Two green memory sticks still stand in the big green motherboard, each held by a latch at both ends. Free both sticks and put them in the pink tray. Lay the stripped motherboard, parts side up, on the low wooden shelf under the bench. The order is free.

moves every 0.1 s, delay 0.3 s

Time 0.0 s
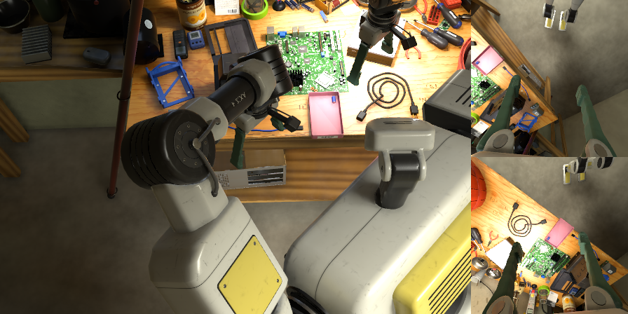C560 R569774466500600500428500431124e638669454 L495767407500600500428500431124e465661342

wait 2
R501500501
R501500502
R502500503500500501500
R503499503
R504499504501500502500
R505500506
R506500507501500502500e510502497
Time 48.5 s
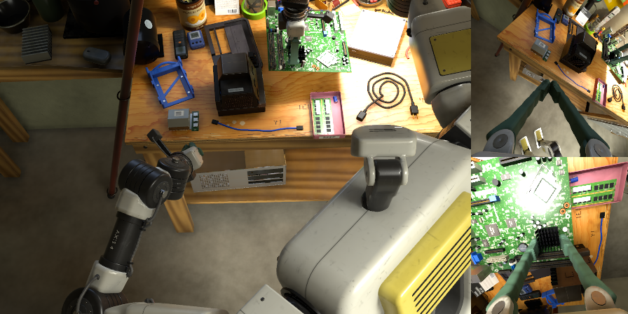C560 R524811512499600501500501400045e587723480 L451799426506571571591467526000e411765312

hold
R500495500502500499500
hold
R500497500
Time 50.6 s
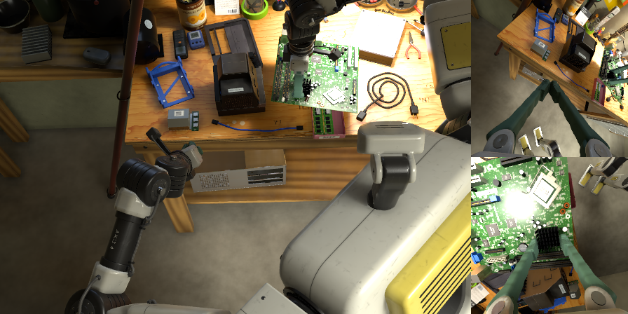C560 R527812478500600499484499401045e594709478 L451798426506571570591467526000e413764311

R502499452e488498497 Le500499500
R502499452499500498500e484498496 Le500499500
R502500452499499498500e481498495 Le500499500
R501500451499498499500e479498494 Le500499500
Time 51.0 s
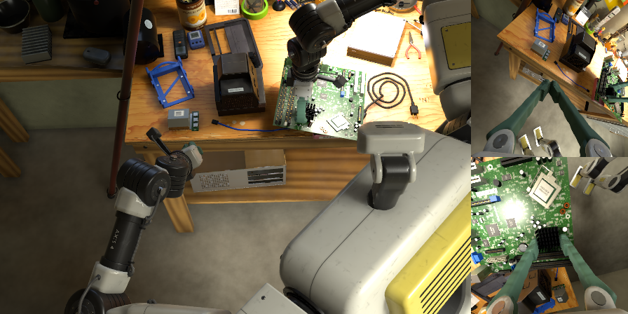C560 R527812457500600498480498402045e593709478 L451798426506571570591467526000e413764311

R500500451499497499500e476498493 Le500499500
R500499452498496499500e473498492 Le500499500
R500499452498494499500e472499490 Le500499500
R500500451498493499500e469500488 Le500499500
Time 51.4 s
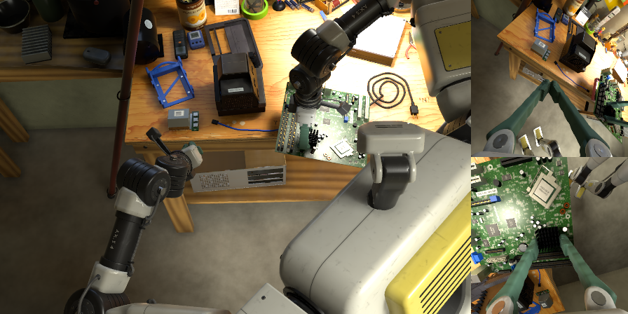C560 R527813436499600495481495402045e585709477 L451798426506571570591467526000e413764311

R501502452498493499500e466501485
R502504453498492499500e468503486 Le501503499
R508511457498492499500e470509487
R514519462499493500500e472517490
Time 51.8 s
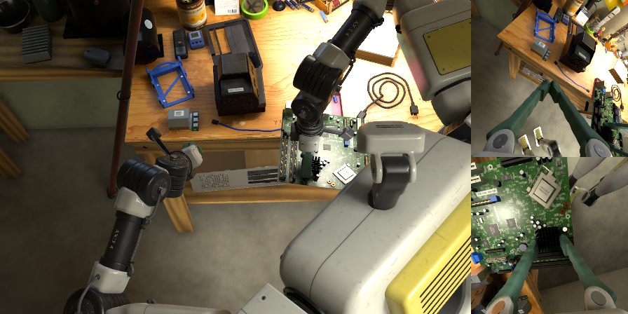C560 R527814414500600491489491401045e573709473 L451798426506571570591467526000e413763311

R520525471500494500500e477522493
R525531480500495499500e483528496
R527534488501496499500e490530499
R529537493501498499500e495535500 Le498503501
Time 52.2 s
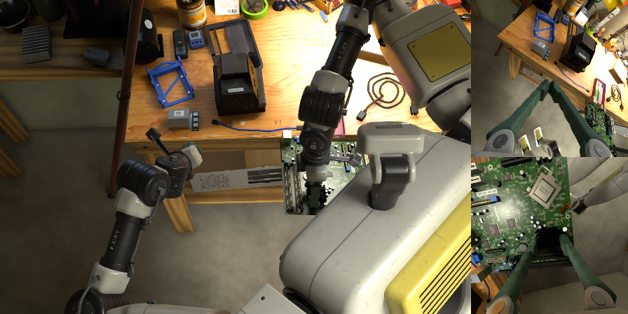C560 R530821396499599487501487401045e560715468 L451799426506571570591467526000e413764311

R528535499502498499500e500534504
R530536502e506539506 L501502499500500500500
R528534505e515541507
R531537506503500499500e520542508
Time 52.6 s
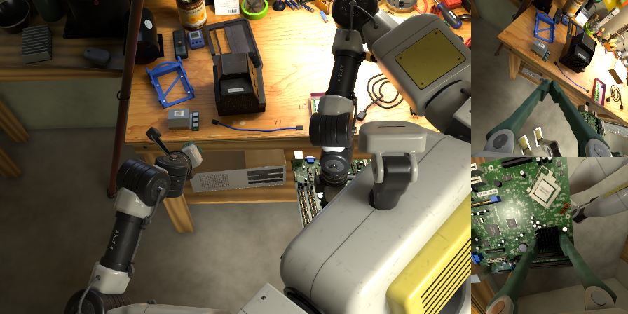C560 R542837391500599485507485401045e556730468 L451799426506572570591467526000e413763311

R529535509e524535508
R529535509e528532509
R529535510503500498500e533530509
R528534512e540529507
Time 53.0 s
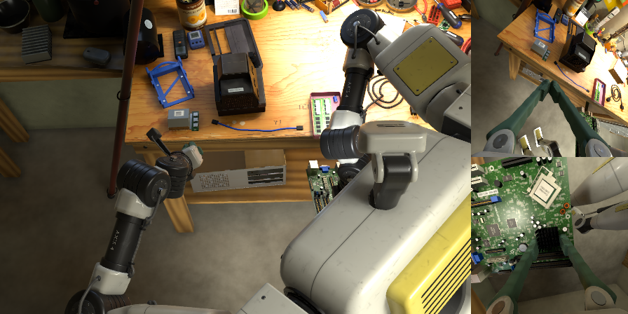C560 R557855393499599486508487401045e569754472 L451798426506571570591467526000e413764310

R528534512e553531506
R529535513503502499500e556528504
R529534514e551518502
R529534514503501499500e547512499
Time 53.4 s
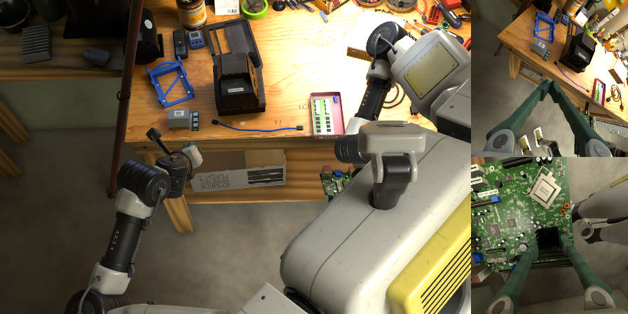C560 R568870397500599487509487401045e584765473 L451798426506571570591467526000e413764310

R528534515503501499500e551512494
R528534516503502498500e547510493
R528534516503502499500e536506493
R527532515503502499500e526503495
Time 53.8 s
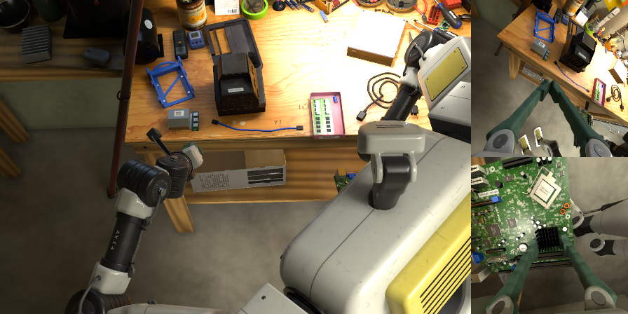C560 R580886402500599489509489401045e610774472 L451798426506571570591467526000e413764311

R523527514503502499500e522504494
R519522512e522506491
R514516508503501499500
R510510506
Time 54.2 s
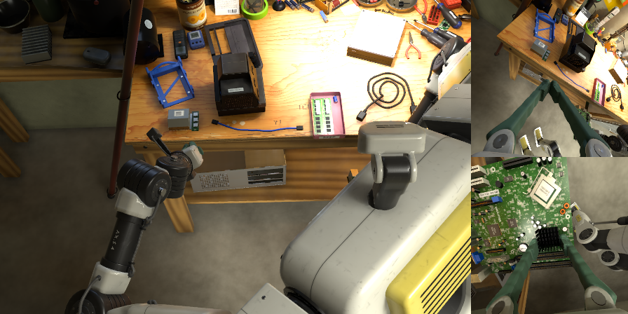C560 R593902409500600491507491401045e627777468 L452798426506571570591467526000e413764311

R504504503
L499500500
hold
hold
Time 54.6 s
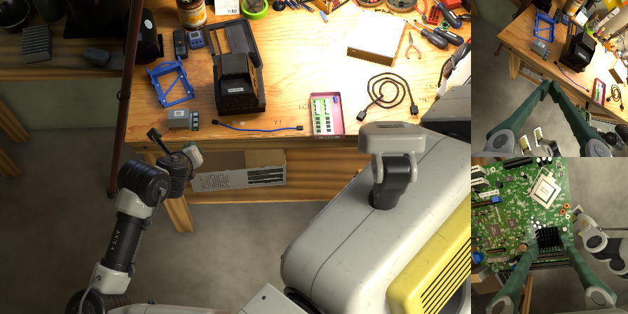C560 R599909412500600492506492400045e634779465 L452798426506571570591467526000e413764311

hold
hold
R497504501503500499500
R494510503504500499500
R491517504505500500500
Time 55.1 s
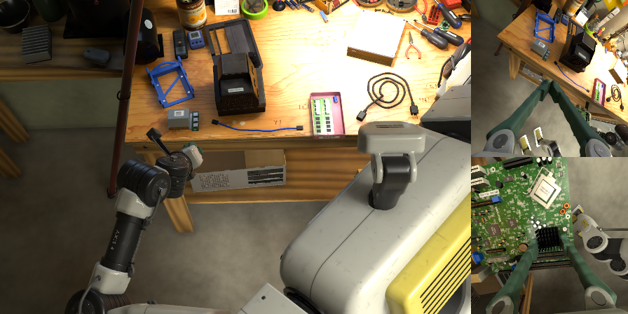C560 R599909412501600492506492400045e634779465 L451798426506571570591467526000e413764311

R489521506506499500500
R488522505506499499500
R488521506506500499500e480517493
R491517504505500499500e484513495
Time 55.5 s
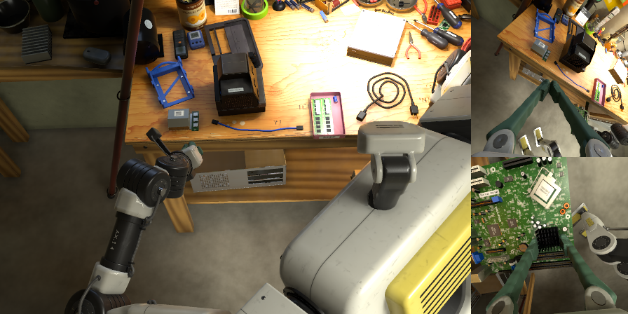C560 R595915413500600496506496400045e631783464 L451798426506571570591467526000e413764311

R494511503e490509496
R497504501503500499500e495505497
Re498501499
hold
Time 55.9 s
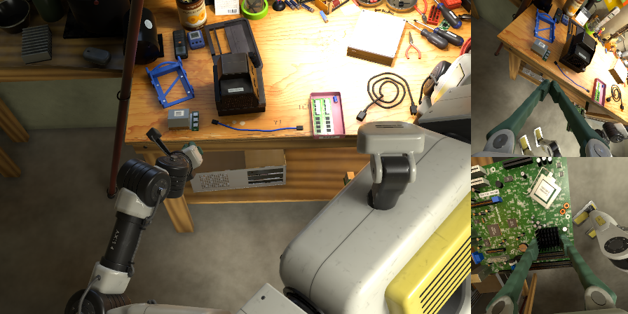C560 R591924416501600501507501400045e623791461 L451798426506571570591467526000e413764311

hold
hold
R499498500
R497498498502499499500
R495498496501498499500
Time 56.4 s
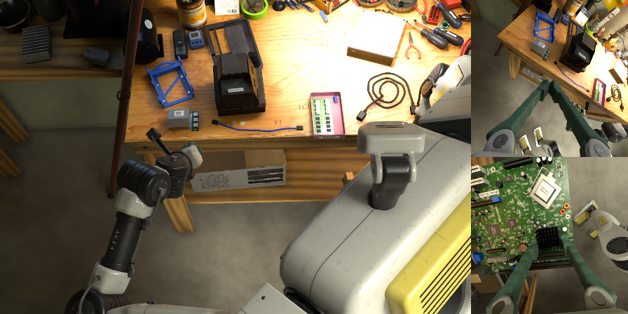C560 R590925416501600502506502400045e622792460 L451798426506571570591467526000e413764311

R493498495501498499500e499504497
R491498494502497500500e501506495
R490498491502496500500e499507494
R488498490501496499500e497508494
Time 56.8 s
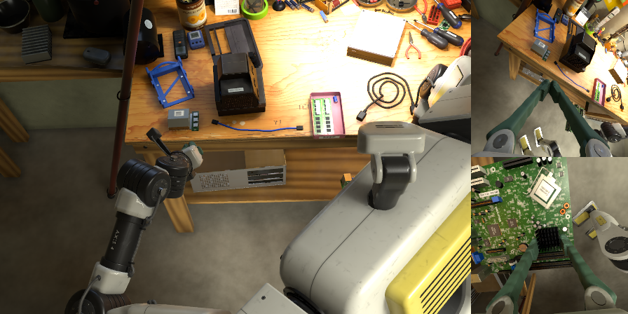C560 R589925415501600502508502400045e621792460 L451798426506571570591467526000e413764311

R486497490501496499500e496509493
R484497488501496499500e496510492
R482496487502495500500e496512490
R482496487502494500500e497512489
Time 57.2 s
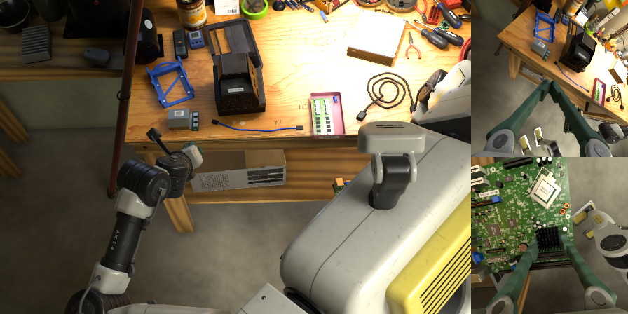C560 R584925411501600502514501401045e621795457 L451798426506571570591467526000e413764311

R481495487501494500500e497513488
R480495487501494499500e496514487
R479494487501493499500e496515485
R478493486501493500500e497515483
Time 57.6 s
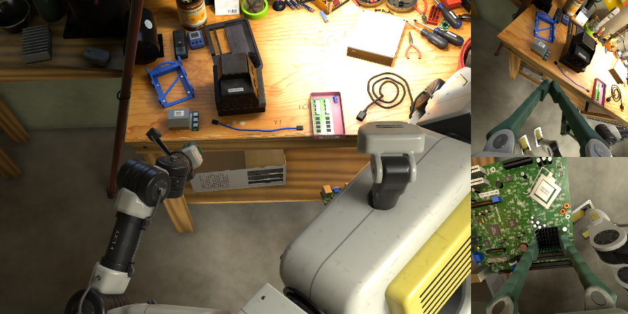C560 R575924406500600502523502403045e619800453 L451798426506571570591467526000e413764311

R479493487502493500500e498515482
R479493488502493500500e498515481
R479492489501493500500e498515480
R480492491501494499500e499515479
